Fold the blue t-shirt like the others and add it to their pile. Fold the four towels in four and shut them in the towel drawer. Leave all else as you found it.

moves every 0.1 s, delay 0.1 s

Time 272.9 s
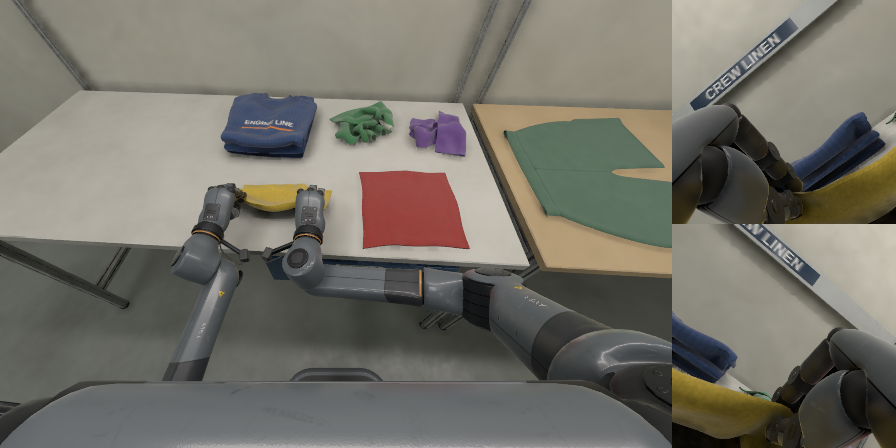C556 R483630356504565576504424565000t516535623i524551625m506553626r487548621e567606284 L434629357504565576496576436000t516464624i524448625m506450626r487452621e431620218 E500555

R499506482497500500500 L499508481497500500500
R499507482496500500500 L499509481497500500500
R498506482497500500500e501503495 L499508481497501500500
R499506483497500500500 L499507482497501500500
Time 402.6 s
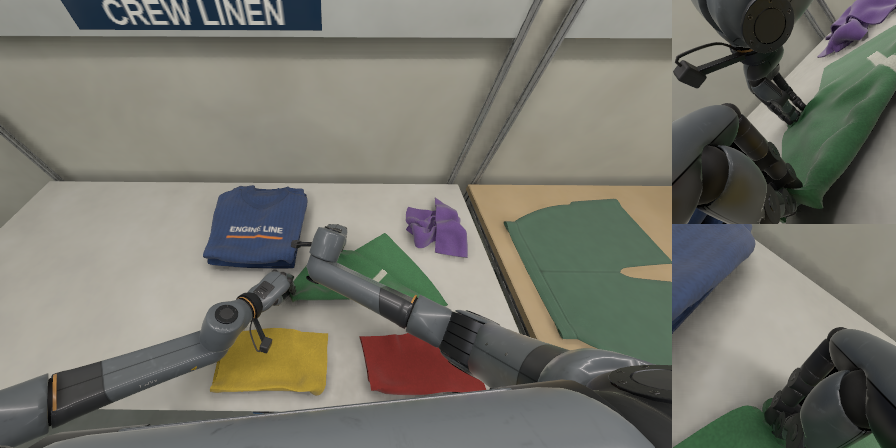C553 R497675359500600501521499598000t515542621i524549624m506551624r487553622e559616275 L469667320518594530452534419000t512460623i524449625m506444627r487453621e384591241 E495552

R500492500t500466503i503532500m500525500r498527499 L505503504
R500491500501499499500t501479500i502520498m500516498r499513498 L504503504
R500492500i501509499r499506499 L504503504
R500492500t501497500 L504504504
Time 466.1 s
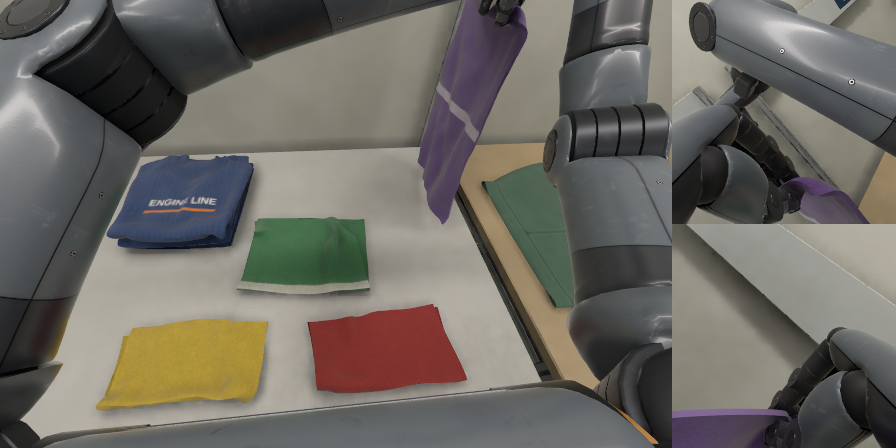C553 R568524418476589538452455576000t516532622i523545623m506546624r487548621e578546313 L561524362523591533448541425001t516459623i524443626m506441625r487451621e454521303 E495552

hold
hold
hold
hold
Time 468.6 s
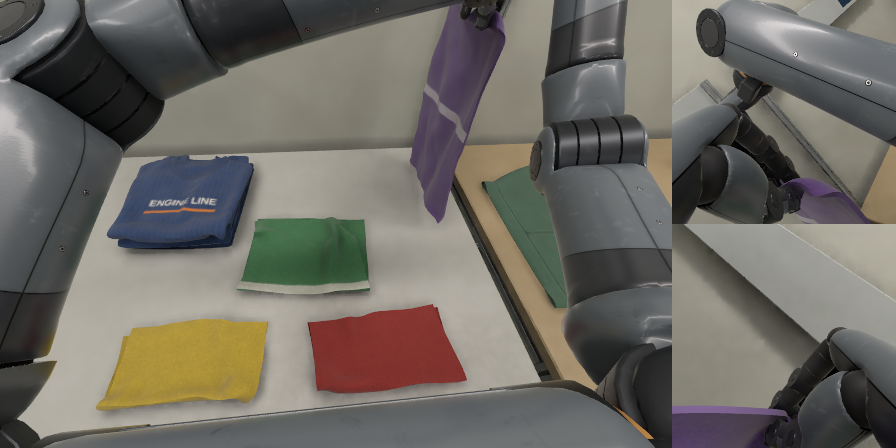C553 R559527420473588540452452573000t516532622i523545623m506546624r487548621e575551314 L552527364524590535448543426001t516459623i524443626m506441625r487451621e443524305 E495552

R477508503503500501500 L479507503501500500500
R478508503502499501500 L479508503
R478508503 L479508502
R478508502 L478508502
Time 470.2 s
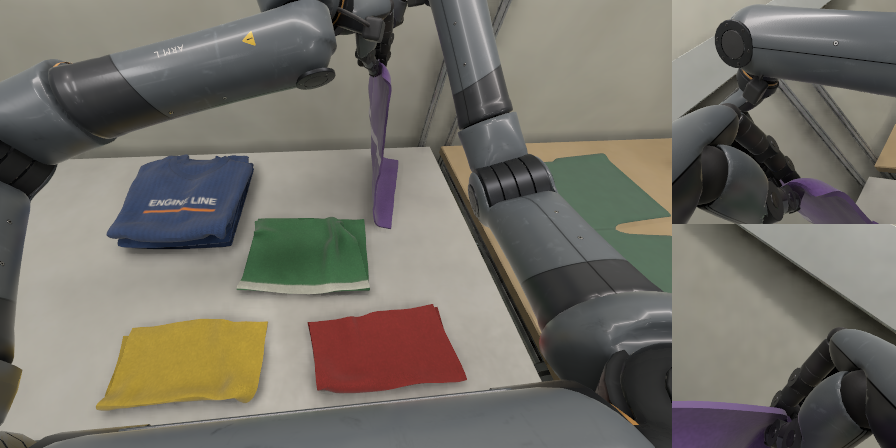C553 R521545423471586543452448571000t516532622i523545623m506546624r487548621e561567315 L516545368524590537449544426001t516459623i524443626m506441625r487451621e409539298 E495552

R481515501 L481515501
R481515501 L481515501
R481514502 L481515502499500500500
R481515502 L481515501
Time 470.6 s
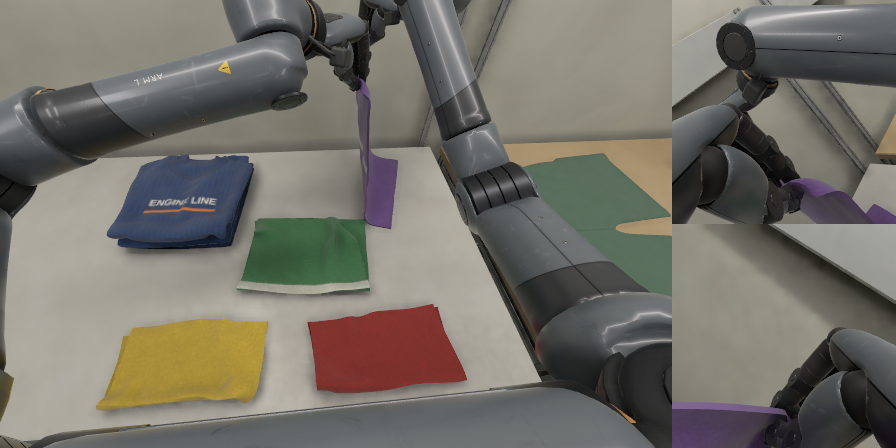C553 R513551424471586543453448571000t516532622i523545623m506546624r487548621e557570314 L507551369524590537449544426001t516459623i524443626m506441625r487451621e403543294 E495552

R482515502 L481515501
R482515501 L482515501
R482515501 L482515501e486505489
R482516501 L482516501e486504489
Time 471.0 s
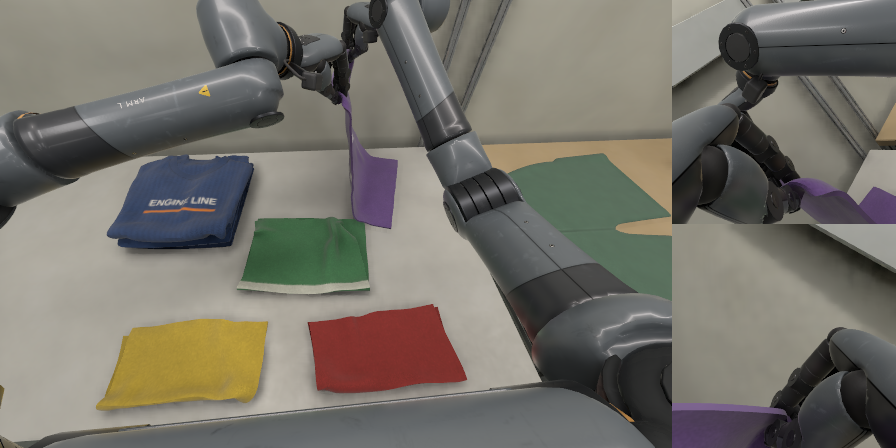C553 R505558425471586543453448571000t516532622i523545623m506546624r487548621e554572313 L499558370525590536449544426001t516459623i524443626m506441625r487451621e397546289 E495552

R482516502 L482517501e487505489
R482516501 L483516501
R482516501 L483516502
R482515502 L482515502
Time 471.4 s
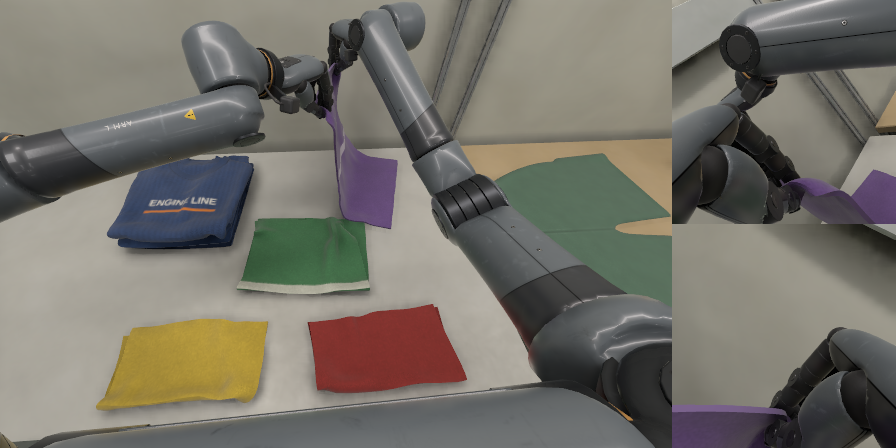C553 R497565425471586543453449571000t516532622i523545623m506546624r487548621e550574312 L491565371524590536449544426001t516459623i524443626m506441625r487451621e392549285 E495552

R483515501e494502499 L483516501
R483516501e498501499 L483517501
R483517501e497501499 L483517501
R484517501e496500500 L483517501
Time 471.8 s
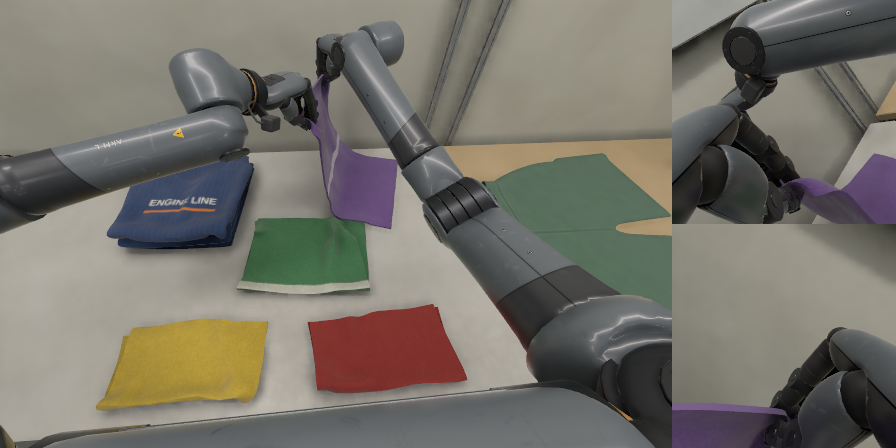C553 R489573426472586543453449571000t516532622i523545623m506546624r487548621e547575312 L484572371525590536449544426001t516459623i524443626m506441625r487451621e388551280 E495552

R483517501e497499500 L484517501
R485515501e499497501 L485516501
R487514501e499497501 L487514501
R490511501 L490511500
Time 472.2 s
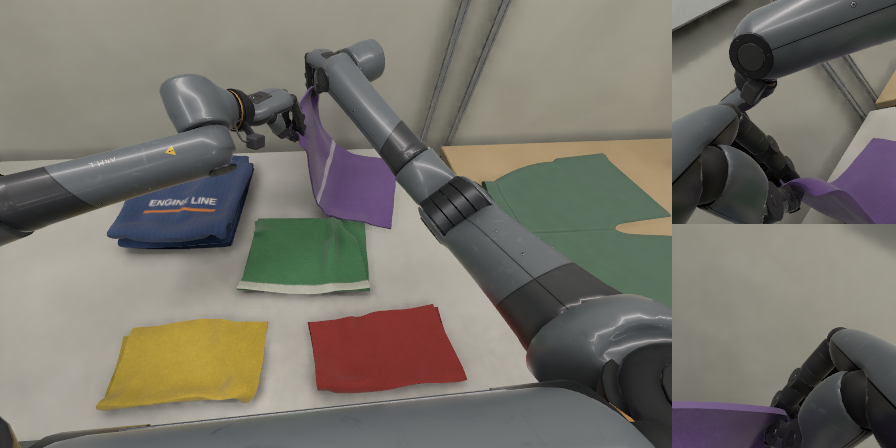C553 R482580427472586543453449571000t516532622i523545623m506546624r487548621e547574312 L477580372525590536449544426001t516459623i524443626m506441625r487451621e385553276 E495552

R493508501 L493508500
R496503500 L497504500
L499501500t507461477
hold
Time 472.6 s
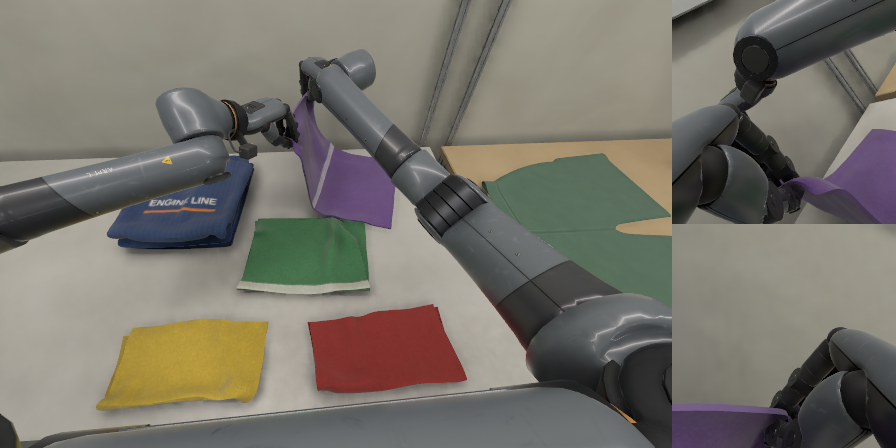C553 R479583427471586543453448571000t516532622i523545623m506546624r487548621e545574312 L474583372525590536449544426001t516459623i524443626m506441625r487451621e384554275 E495552

hold
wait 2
L500499499
hold
hold
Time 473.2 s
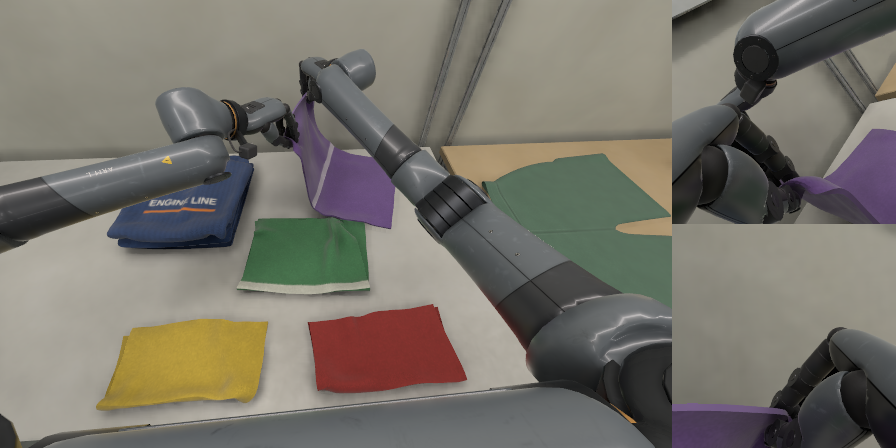C553 R480583427471586543453448571000t516532622i523545623m506546624r487548621e545574312 L474582372524590536449544426001t516459623i524443626m506441625r487451621e384554275 E495552

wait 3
R504500499 L503500499500502500500
R509501498 L507501498500503500500
R515503498 L512503497499503501500
R518505497 L515504496499504501500
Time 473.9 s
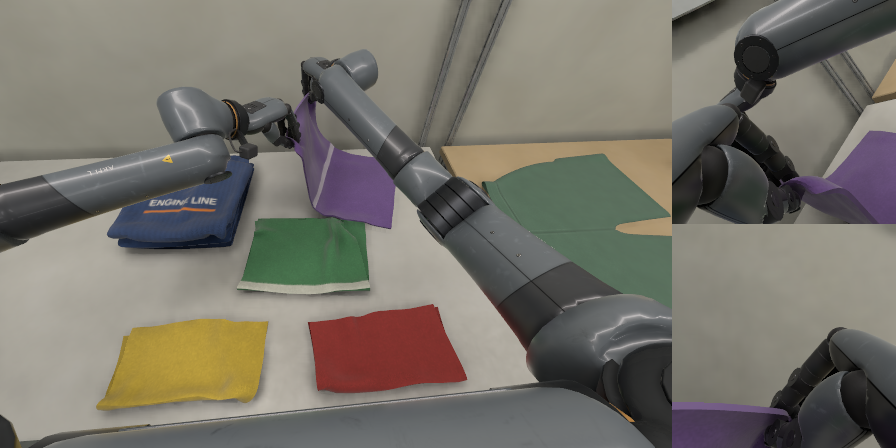C553 R482583426471586543453448571000t516532622i523545623m506546624r487548621e548576312 L476583372525590535447543427001t516459623i524443626m506441625r487451621e385554276 E495552

R521505496 L517505495499506501500
R522506495499500499500 L518506494499506501500
R522507496 L519507494498506501500
R522508496 L519508495498506501500
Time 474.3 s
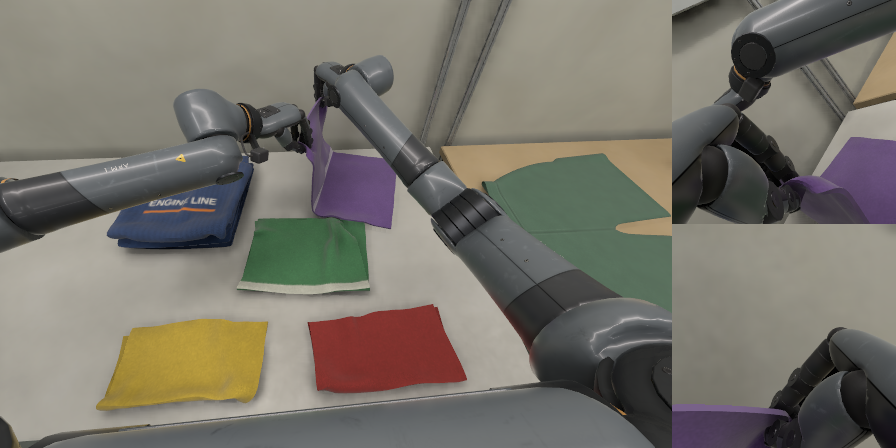C553 R491585425472586542452449572000t516532622i523545623m506546624r487548621e555580310 L484586370526591532440541431001t517459623i524443626m506441625r487451621e388554280 E495552

R522509496 L519508495498506501500
R522510496499500500500 L518509495499506501500
R521510496499500499500 L518509494499506501500
R520511496499500499500 L518511494498506501500
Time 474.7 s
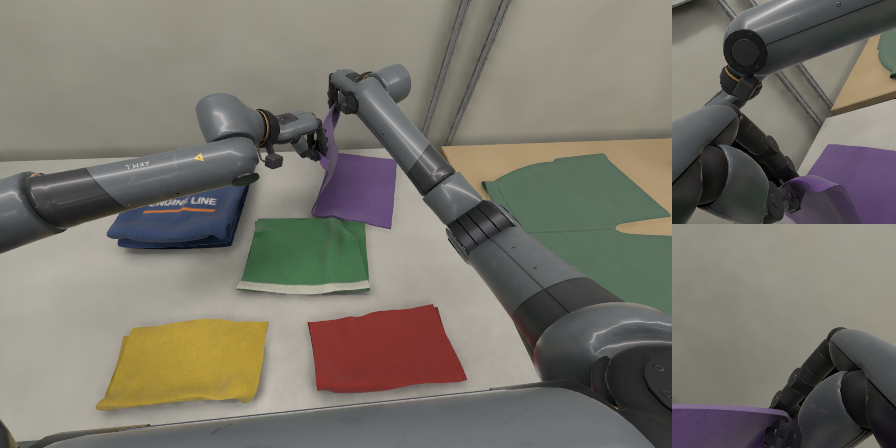C553 R500590423472587542452450572000t516532622i523545623m506546624r487548621e562585307 L492590368527592527434539436001t517459623i524443626m506442625r487451621e392555284 E495552

R519512497 L518512495498506502500e510497511
R520514497499500499500 L519513495499506502500
R520515497498500499500 L518514495498505502500
R519515497 L518515494498505502500
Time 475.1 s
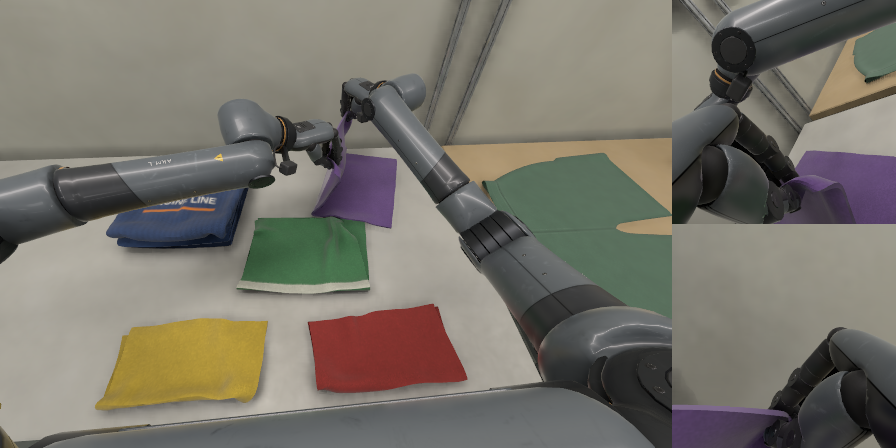C553 R509595421473588540451452573000t516532622i523545623m506546624r487548621e568587305 L500594366527594523427535441000t517459623i524443626m506442625r487451621e396555288 E495552

R519515497499500499500 L517514494498506501500
R518515497 L517514494498506501500
R518515497499500499500 L517515495499506502500
R519515497498500499500 L517515495499506502500
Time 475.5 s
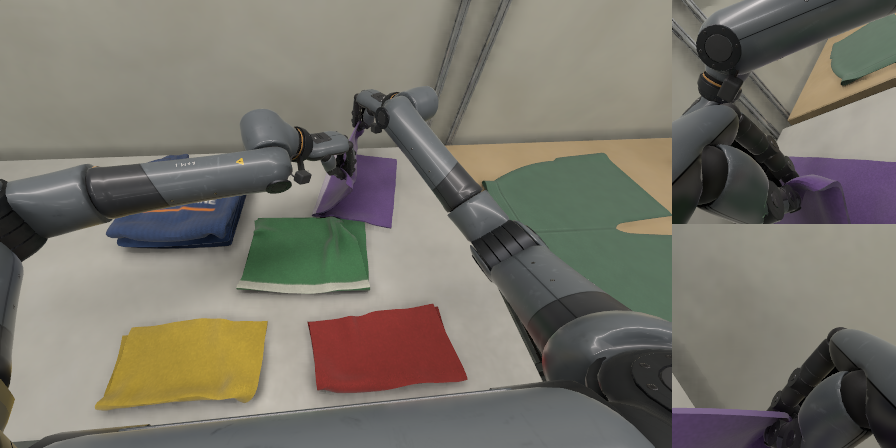C553 R517601419474589539451454574000t516532622i523545623m506546624r487548621e572590302 L508601364526595518422532446000t517459623i524443626m506442625r487451621e402556293 E495552

R519515497 L517514494498506502500
R519515497499501499500 L517514494498506503500
R518515498498501499500e510499495 L517515494498507503500
R518516498498500499500 L517515494498507503500
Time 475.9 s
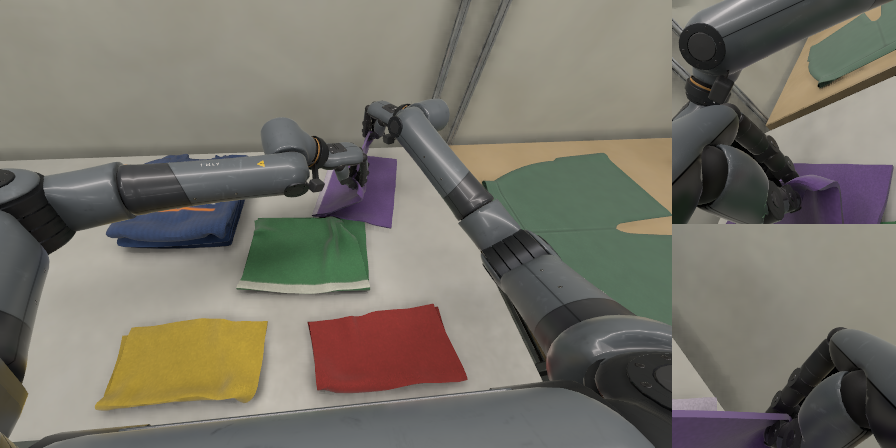C553 R524608417476590536451456575000t516532622i523545623m506546624r487548621e577591299 L515607362524596514416528453000t517459623i524443626m506442624r487451621e408556297 E495552

R518516498499500498500 L517515495498507503500
R518516498499500499500 L516515495498506503500
R518516498498500499500 L516515494498506503500
R518516498498500499500 L516515494498507503500
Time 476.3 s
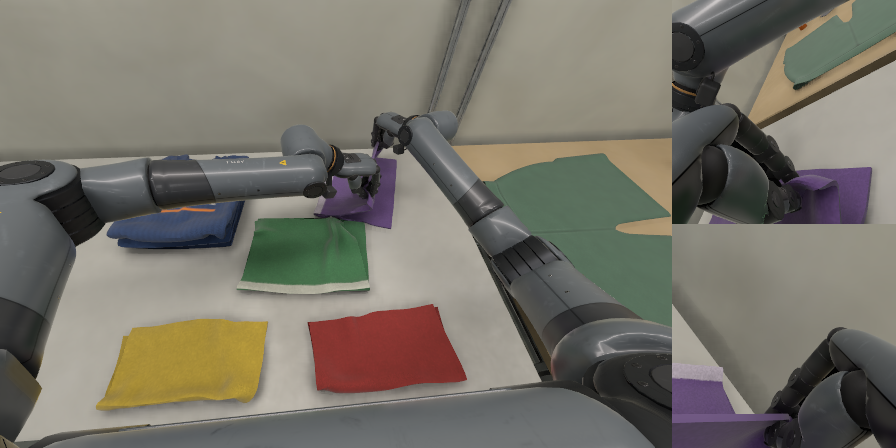C553 R532616416477591534450459576000t516532622i523545623m506546624r487548621e581593297 L522614360521597510411523461000t518459623i524443626m506442624r487452621e415557301 E495552

R517516498498500498500 L516515494498507503500e519498508
R517516499498500498500 L515515494498506504500
R515515499498500498500 L514514494498506504500
R514513499498501499500 L513513495499506503500
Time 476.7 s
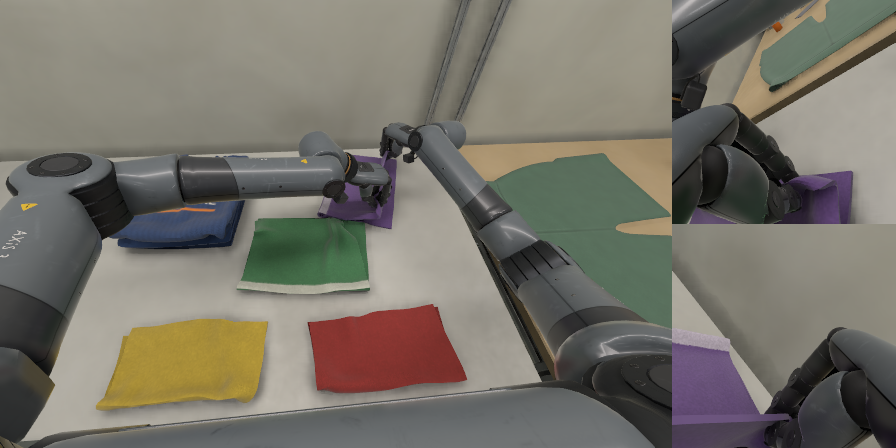C553 R539623414480593531448463577000t516532622i523545623m506546624r487548621e583593295 L529621359517598506407518469000t518459623i524443626m506443624r487452621e424557304 E495552

R511510500499501499500 L510510495499504503500
R508507500499500499500 L506507496499503502500
L503504496499502501500
hold
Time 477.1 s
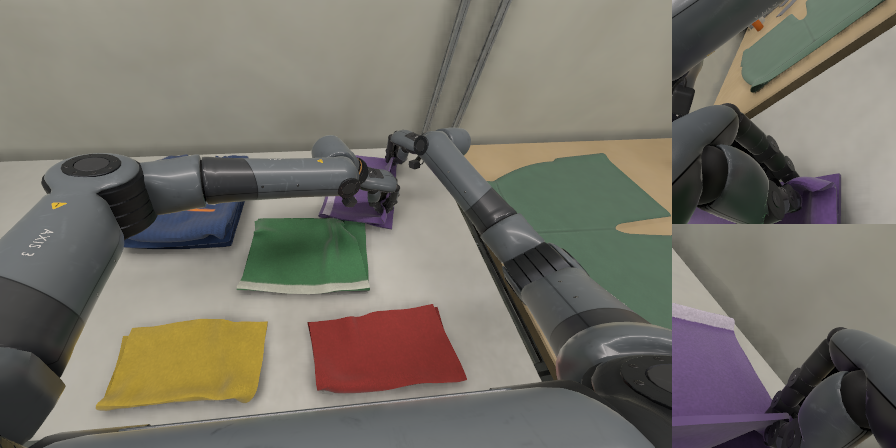C553 R543628413481594528448466578000t516532622i523545623m506546624r487548621e584593295 L532624358514599505405515474000t518459623i524443626m506443624r487452621e428558305 E495552

hold
R501499502
Rt505537483 Lt506462477
R501500502500500499500t504527489i499491495m500499497r499507501 L501502498t503474486i499517492m500505497r499492501
R502500502t501504499i501513502m500512500r498517501 L502504498t500502498i500497498m500491500r498482502
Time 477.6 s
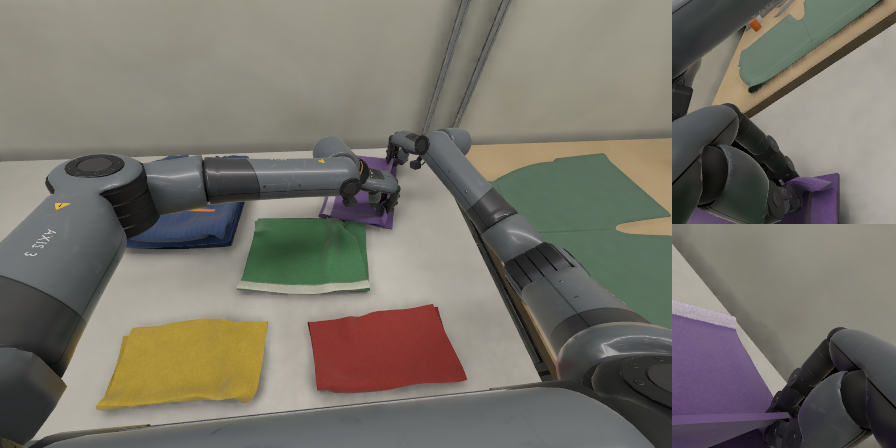C553 R543628413481594528448466579000t517532622i523546623m506547624r487549621e584593295 L532625358514599505405515474000t518459623i524443626m506443624r487451620e428559305 E495552

R502500501499501498500t500486502i503529502m500528501r497528501 L502505498498500501500t499522500i502483499m500485500r498472502
R502500501t500482501m500527501r498519500 L501504498t499526501i502481499m500482501r498479500
R500500501499500499500t500482501i502523499m500519500r499509499 L500502500t500524501i502483500m500486501r499488498
Rt500493500i501509499m500507500r500505499 Lt500509500i501493500m500494500r499495499
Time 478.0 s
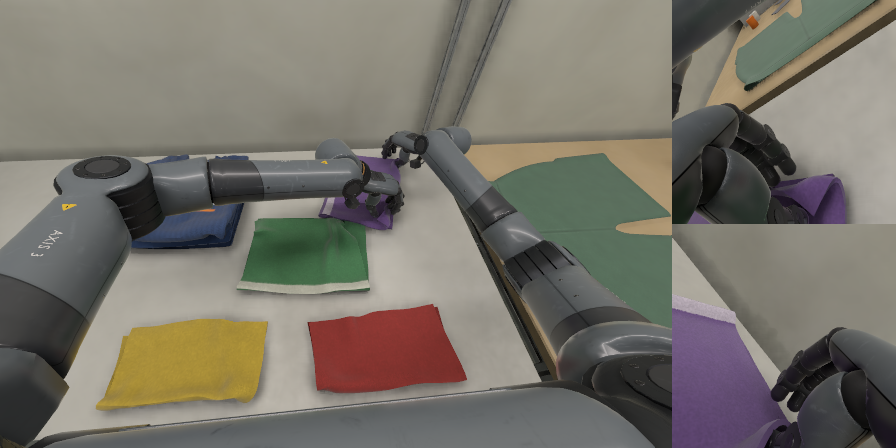C553 R544628413483595527448469579040t517518624i526574625m506575624r485573622e583592295 L533626357513599503404513474042t517482624i526424625m506424625r485426621e429559305 E495552

Ri500503500 Lt500501500i500499500m500499500
Rt500501500
Li500501500
R500500499
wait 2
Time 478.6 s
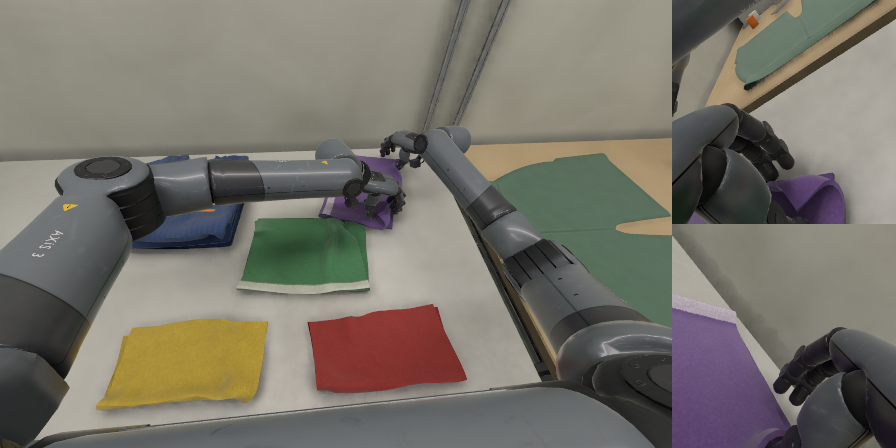C553 R544628413484595526448469579044t517516624i526577625m506577625r485577621e583592295 L533626357513599503404513474044t517484624i526423625m506423625r485423621e429559305 E495552

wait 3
R502500500 L502500499
R505499500 L504501498
R508499499 L507502496
R509499498499500501500 L510503495501500499500
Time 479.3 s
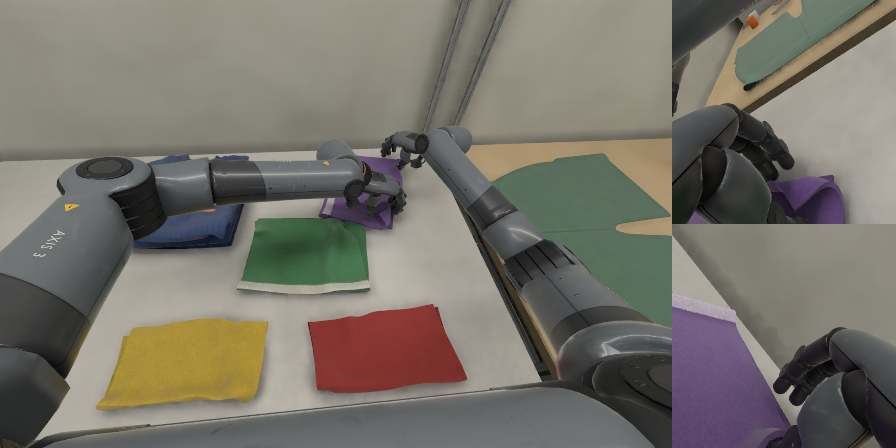C553 R545628413484595526448469579044t517516624i526577625m506577625r485577621e584592295 L534627357513599503404513474044t517484624i526423625m506423625r485423621e431560305 E495552

R510498499 L512502495
R510497499 L513501495
R509497499 L514500495
R509498499 L515499495
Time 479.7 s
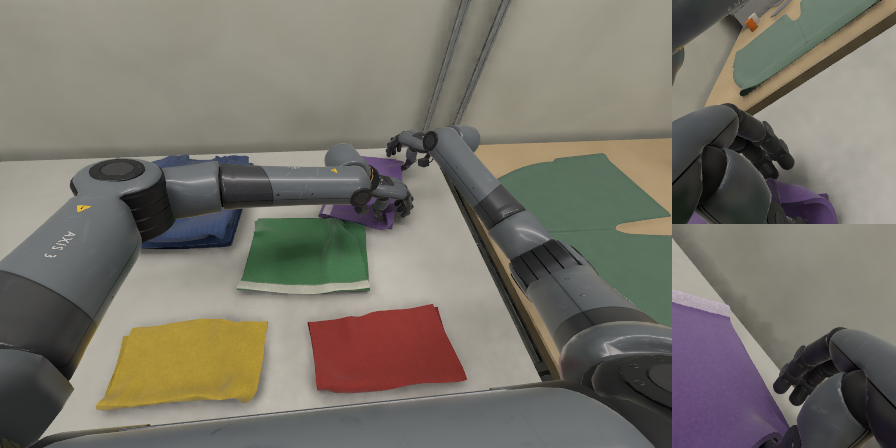C553 R550627413483595526448469580044t517516624i526577625m506577625r485577621e586591295 L540628355514599504405514474044t517484624i526423625m506423625r485423621e434561306 E495552

R508497499500501500500 L515499495
R507496498 L513499495e510497502
R504495498500501500500 L510499495
R502494498499502500500 L507498496
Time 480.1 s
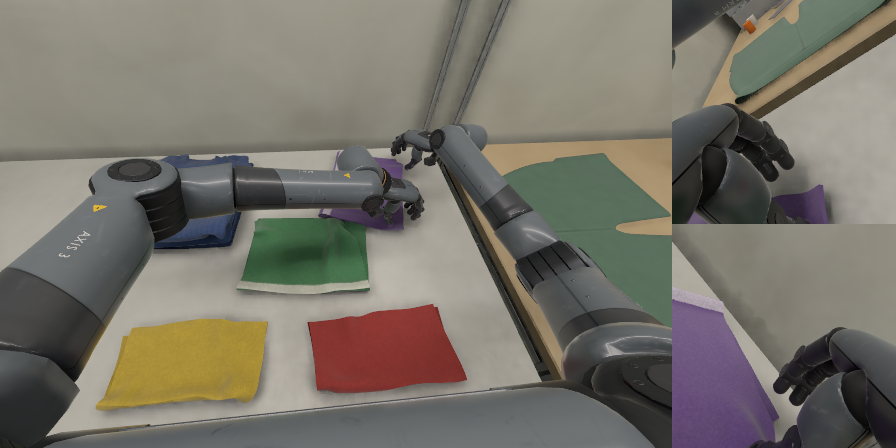C553 R553626412483595526449469580044t517516624i526577625m506577625r485577621e588591294 L546627352514599504405514474044t517484624i526423625m506423625r485423621e438560306 E495552

R501492498499503499500 L506495496500501500500
R500489498499503499500 L506492497
R500487497499503499500 L505489497500501500500
R500485496499503499500 L504487497500501500500
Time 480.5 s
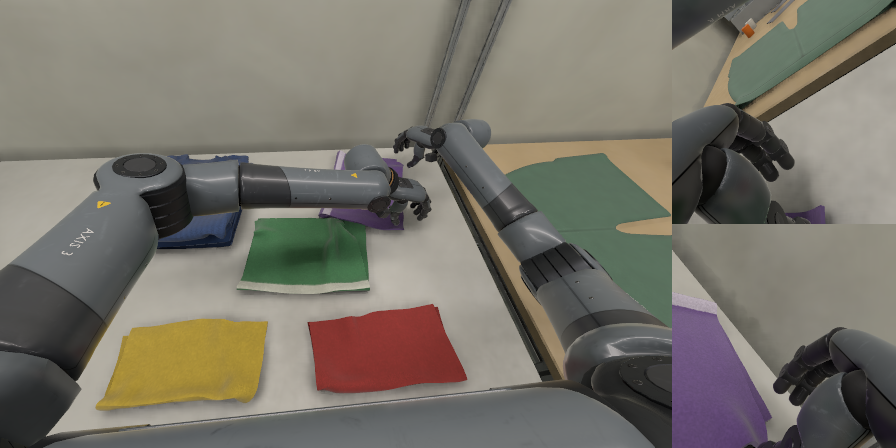C553 R553622411485596525452471583044t517516624i526577625m506577625r485577621e589591293 L548625351514599504404514475044t517484624i526423625m506423625r485423621e439559307 E495552

R500485496499503500500 L503486498500501500500
R500486497499502500500 L502487498500501500500
R500489498 L501490499500501500500
R500491498500501500500 L500492499
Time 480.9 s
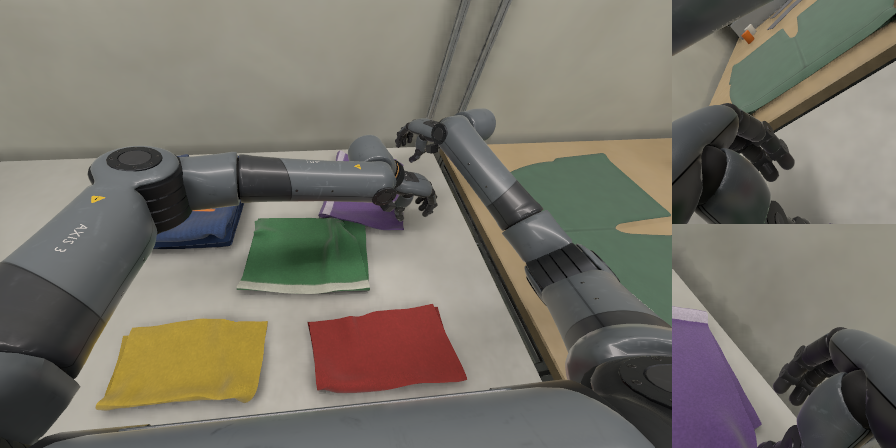C553 R553616410486596524455472585044t517516624i526577625m506577625r485577621e591590293 L550619350514599503404514476044t517484624i526423625m506423625r485423621e439556307 E495552

hold
hold
R499500500
hold
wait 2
